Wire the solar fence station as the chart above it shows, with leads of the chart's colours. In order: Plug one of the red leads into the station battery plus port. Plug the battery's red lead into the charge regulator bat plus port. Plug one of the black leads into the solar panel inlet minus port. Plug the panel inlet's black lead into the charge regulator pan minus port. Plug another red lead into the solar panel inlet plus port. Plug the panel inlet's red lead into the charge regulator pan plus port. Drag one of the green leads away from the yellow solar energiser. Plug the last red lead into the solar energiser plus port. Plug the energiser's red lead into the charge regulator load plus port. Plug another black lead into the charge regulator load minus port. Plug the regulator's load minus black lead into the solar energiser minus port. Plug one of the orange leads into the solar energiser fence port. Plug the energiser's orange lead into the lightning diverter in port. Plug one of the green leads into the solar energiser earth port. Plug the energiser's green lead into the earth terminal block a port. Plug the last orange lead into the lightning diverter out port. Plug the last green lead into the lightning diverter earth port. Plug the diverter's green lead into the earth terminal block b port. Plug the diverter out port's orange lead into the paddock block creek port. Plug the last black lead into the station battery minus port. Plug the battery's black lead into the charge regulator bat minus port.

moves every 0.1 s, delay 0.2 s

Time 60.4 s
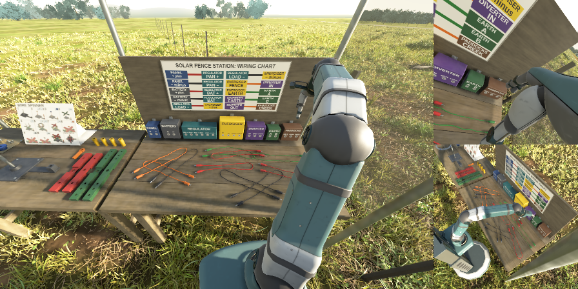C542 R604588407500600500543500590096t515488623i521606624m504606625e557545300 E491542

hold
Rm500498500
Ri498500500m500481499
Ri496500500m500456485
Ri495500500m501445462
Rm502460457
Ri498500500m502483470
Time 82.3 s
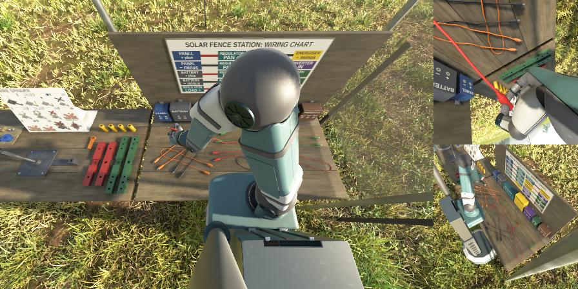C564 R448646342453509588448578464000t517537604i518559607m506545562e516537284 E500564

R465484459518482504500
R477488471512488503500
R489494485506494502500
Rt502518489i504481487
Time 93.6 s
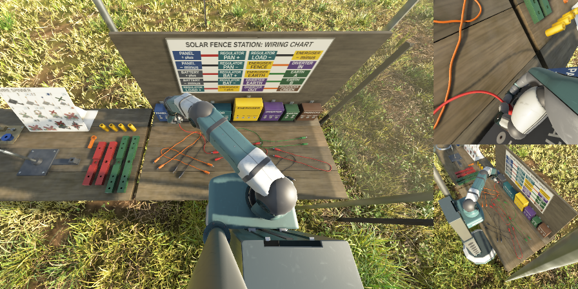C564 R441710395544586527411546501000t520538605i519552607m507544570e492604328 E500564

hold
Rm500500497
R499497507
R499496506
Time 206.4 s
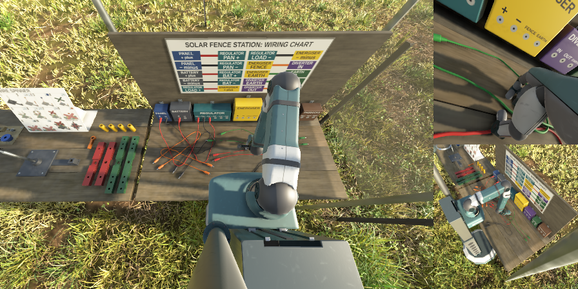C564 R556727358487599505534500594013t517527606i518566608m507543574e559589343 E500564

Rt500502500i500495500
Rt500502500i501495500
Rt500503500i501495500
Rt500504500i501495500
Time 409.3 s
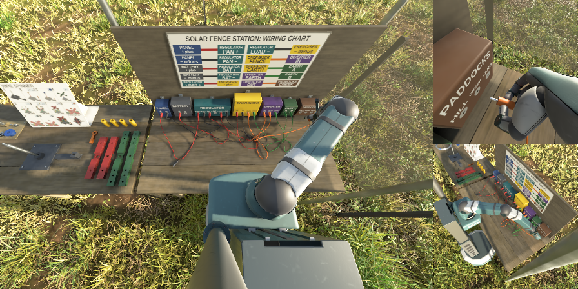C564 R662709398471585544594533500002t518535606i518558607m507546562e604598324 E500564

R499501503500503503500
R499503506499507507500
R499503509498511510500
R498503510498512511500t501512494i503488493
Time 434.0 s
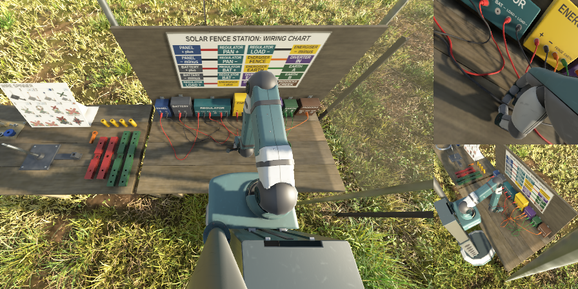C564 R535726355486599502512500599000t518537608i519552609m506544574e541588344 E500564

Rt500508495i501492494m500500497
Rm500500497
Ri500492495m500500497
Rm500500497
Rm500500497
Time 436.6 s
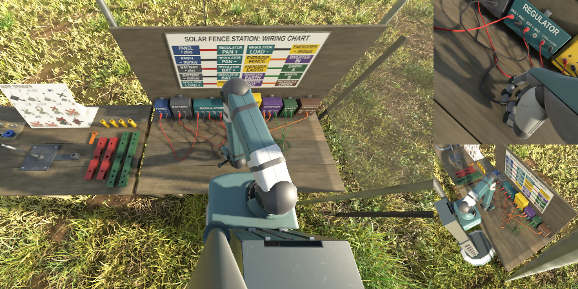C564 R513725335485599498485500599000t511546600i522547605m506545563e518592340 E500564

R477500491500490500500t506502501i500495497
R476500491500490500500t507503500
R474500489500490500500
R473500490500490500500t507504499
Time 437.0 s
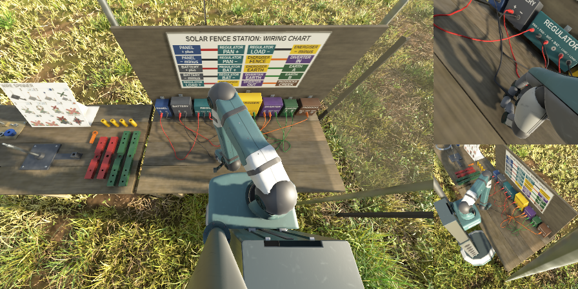C564 R504725330486599496470500595000t512544603i520545606m506545563e508592336 E500564

R474500490500490500500
R474500490500491501500
R477499490500492501500
R482499492500494500500
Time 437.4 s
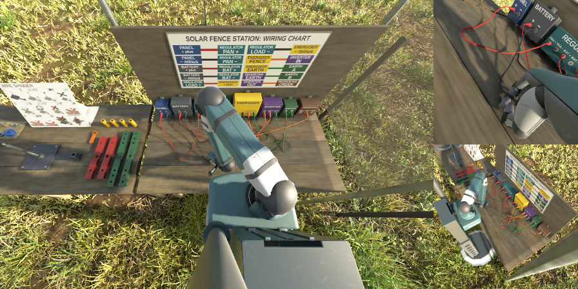C564 R494725327487599494458500591000t512544603i520545606m506545563e499591330 E500564

R490500496
R496500498500499500500
hold
hold
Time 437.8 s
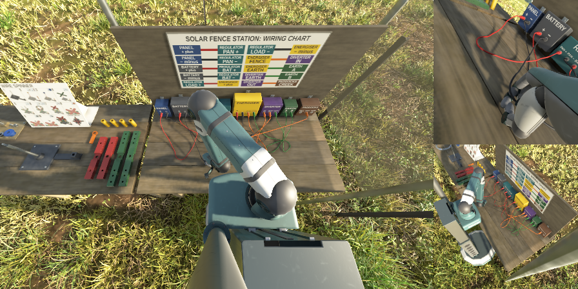C564 R487725324487599493451500587000t511544603i520545606m506545563e493590325 E500564

hold
hold
hold
hold
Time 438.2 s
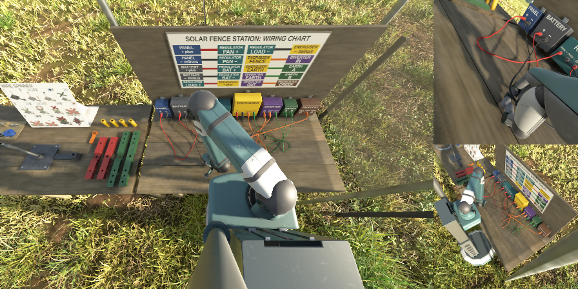C564 R487725323487599493450500587000t511544603i520545606m506545563e493590325 E500564

hold
hold
hold
hold
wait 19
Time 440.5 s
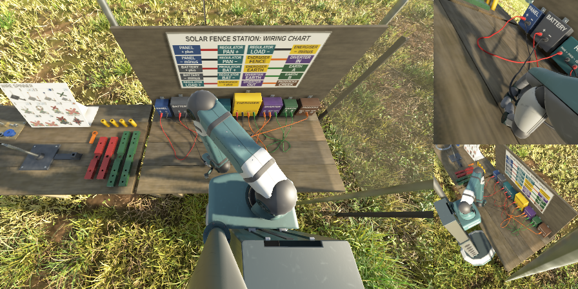C564 R487725323487599493450500587000t511544603i520545606m506545563e493590325 E500564

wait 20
R497501499500499500500
R493501498500497500500
R489500496500496500500
R486500495500495500500
R485500495500495500500
R484500495500495500500
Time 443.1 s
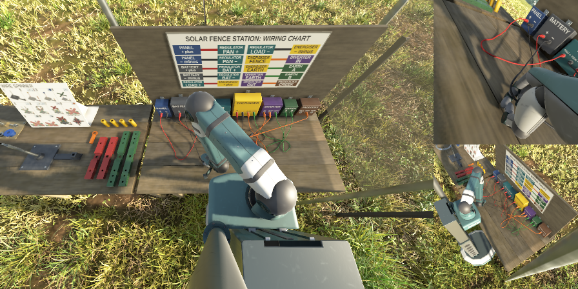C564 R484725322487599492448500585000t511544603i520545606m506545562e491590323 E500564

R483501494501494499500
R483501495501494499500
R482501495501494499500
R485500495501495499500
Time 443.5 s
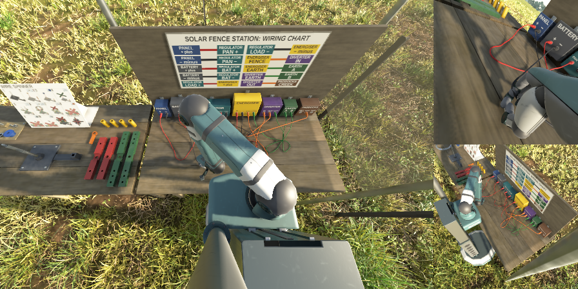C564 R477725320487599491443500582000t511544604i520545606m507545563e486589318 E500564

R489499497500496500500
R491499497500497500500
R494500497
hold
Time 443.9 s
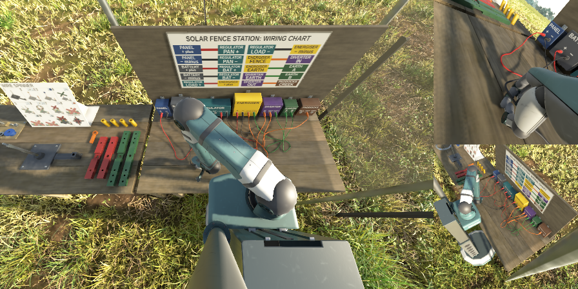C564 R471725318489599491437500577000t512544604i520545606m506545563e484588315 E500564

hold
hold
hold
hold
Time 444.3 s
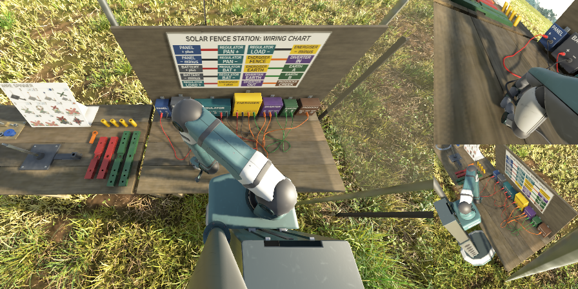C564 R470725318489599491436500577000t512544604i520545606m506545563e483587314 E500564

hold
hold
hold
hold
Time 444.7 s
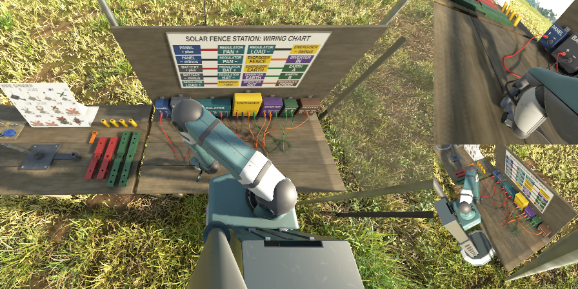C564 R470725318489599491436500577000t512544604i520545606m506545563e483587314 E500564

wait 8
R493500498500498500500
R486500495500496500500
R478500493500494500500
R474500492500494500500
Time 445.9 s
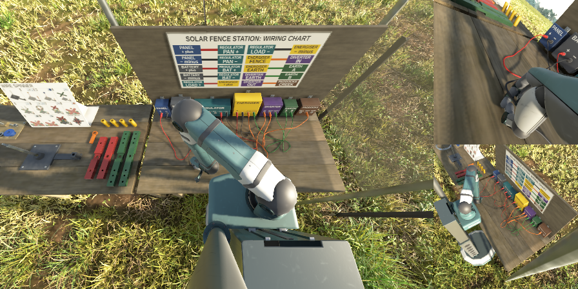C564 R469725317489599491435500576000t512544604i520545606m506545563e483587313 E500564

R473500490500493500500
R472499490500493500500
R472499491500494500500
R471500491500495500500
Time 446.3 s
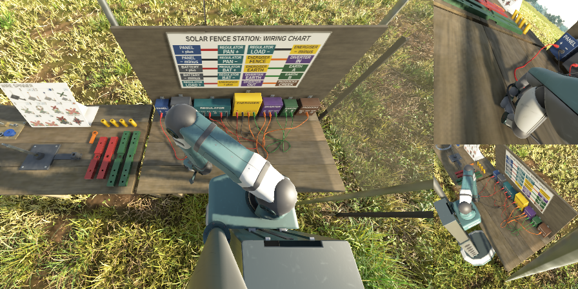C564 R461725315490599490430500571000t512544604i520545606m506545563e479586308 E500564

R471500492500495501500
R471500493500495500500
R471499493500495500500
R472499493500495500500
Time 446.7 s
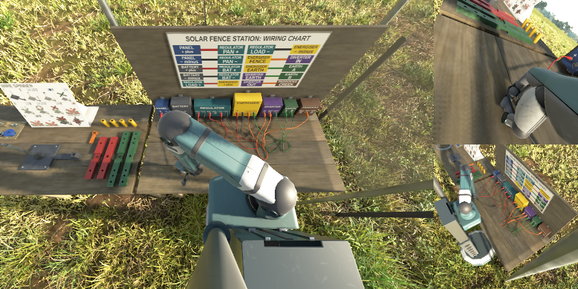C564 R447725311491599489423500564000t512544604i520545606m506545563e476586302 E500564

R476500494
R481500495500497500500
R490500497
hold
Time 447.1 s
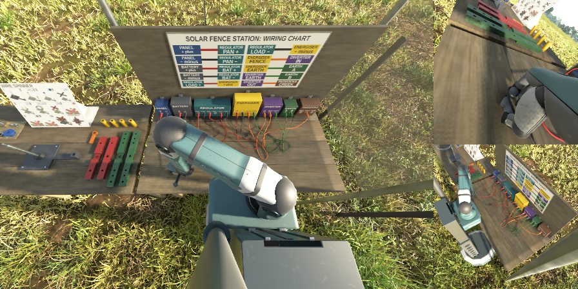C564 R436725309492599488419500559000t512544604i520545606m506545563e473586297 E500564

hold
hold
R500497499
R501495500
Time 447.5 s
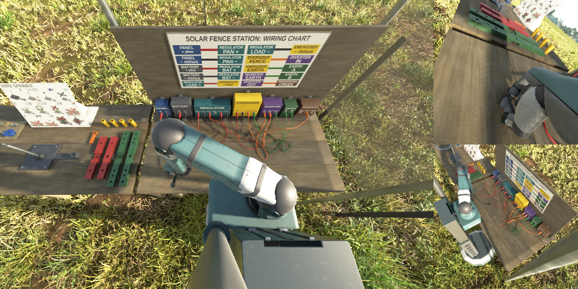C564 R433725308492599488419500558000t512544604i520545606m506545563e473586296 E500564

R501493500
R501494500
R501496500
hold
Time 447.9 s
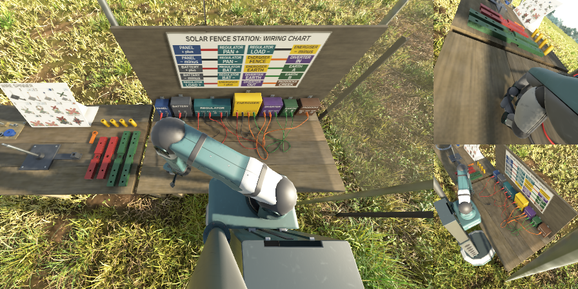C564 R433724308492599488419500558000t512544604i520545606m506545563e473584296 E500564

hold
hold
hold
R498500501t506501501i500499499m500500501
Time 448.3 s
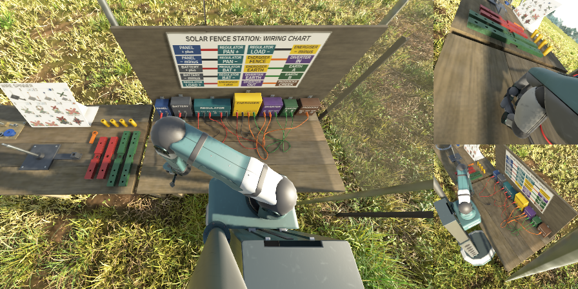C564 R433722308492599488418500558000t512544604i520545606m506545563e474583296 E500564

R496500502t505489508i498514506m500500502
R494500503t503473512i495532510m500499506
R494499504t503470511i496537509m500499510
R493499505t500479504i497531503m500499508
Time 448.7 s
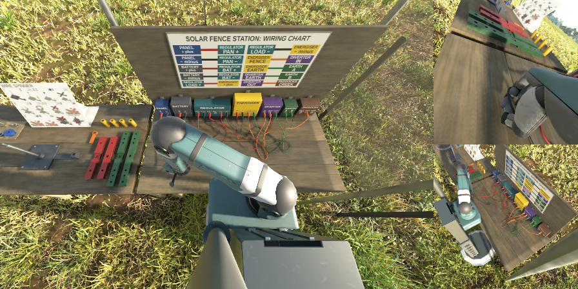C564 R433723309492599488418500558000t511543605i520547607m507545563e474584296 E500564

R493500505t499488501i499513501m500500505
R493500505500501500500t500494500i500503500
R494500505t501496500i500498500
R495498505t500499500
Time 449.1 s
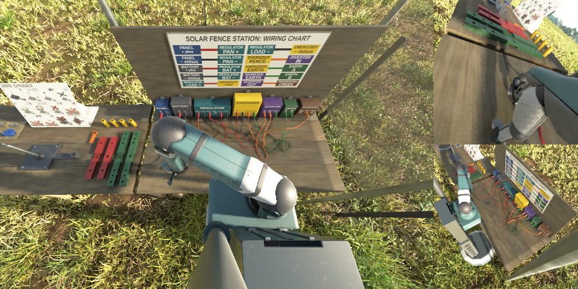C564 R430722311492599488419500558037t514513615i515586616m507544573e474584296 E500564

R496495504t501499500
R498490502t501500500
R500487500
R500483500
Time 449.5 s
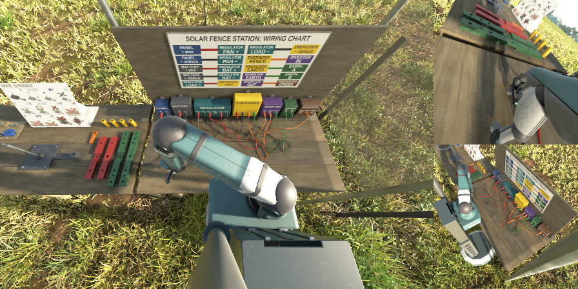C564 R427722313492599488419500559040t514510615i515585616m507544574e474584297 E500564

R500479500
R500476500
R500475500
R500478499
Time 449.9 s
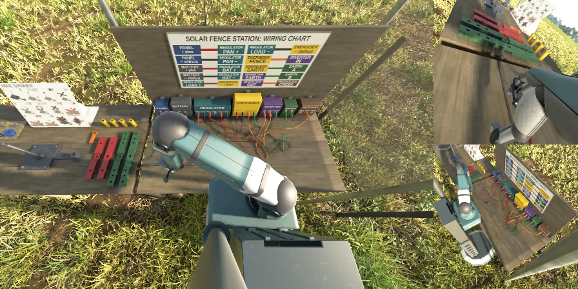C564 R427715313492599488419500559040t515510615i515585616m507544574e476578296 E500564

R500482500
R500491500500500500500
R500497500
hold
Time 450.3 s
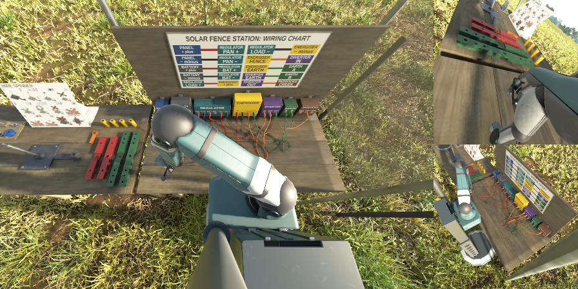C564 R427706313492599488419500559040t515510615i515585616m507544574e480570294 E500564

hold
hold
R505499502500501500500t500495506i500508509
R511499505500502500500t500493508
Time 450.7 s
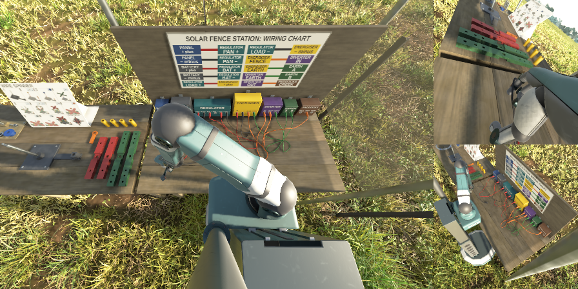C564 R427705313492599488419500559040t515510615i515585616m507544574e480569294 E500564

R517498508500503500500t499495507
R520498509500504500500t501498503
R521497510500504500500t502498501
R522498511500504500500
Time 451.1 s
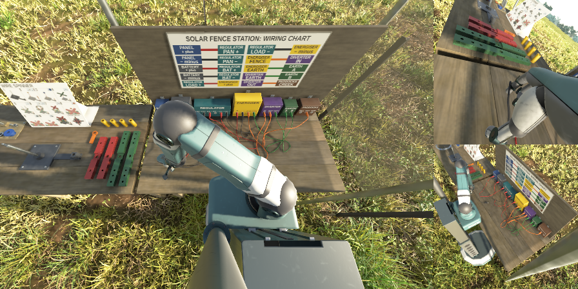C564 R431705314491599489421500561051t515503623i515593625m507544574e482568295 E500564

R522498511500505500500t499498500
R522498510500505500500
R518498509500504500500
R515498507500503500500
